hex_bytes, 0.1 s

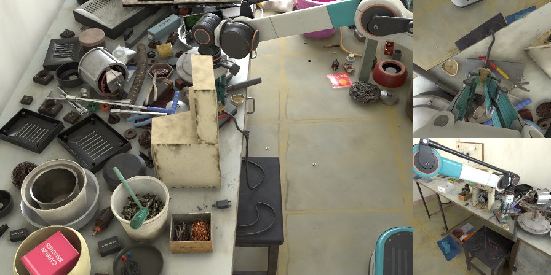R -24 1045 1140, 6 100 -6, -74 0 -68, 22. Camera 1114, -4 73 68, 100 5 0

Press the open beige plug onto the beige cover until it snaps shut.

8078017D8800800800FFF
